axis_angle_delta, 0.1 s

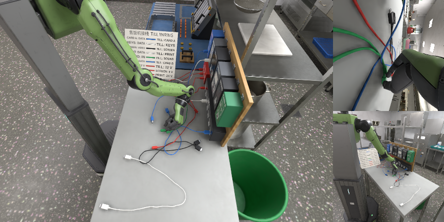R 171 -466 844, -69 37 -62, -46 -89 -1, 3, tips 16 34 123, 16 60 124, 6 44 73, -10 41 65. Base. Camera -201 -787 1628, 46 40 -79, 68 -73 2

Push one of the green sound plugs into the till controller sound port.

position: 0.0 0.1 -0.7; rotation: -0.72 -0.68 0.13 3.8; gripper: 0.9; thumb: -0.1 -0.5 0.2; index: -0.1 0.4 0.1; middle: 0.0 0.0 0.1; ring: 0.0 0.0 0.1
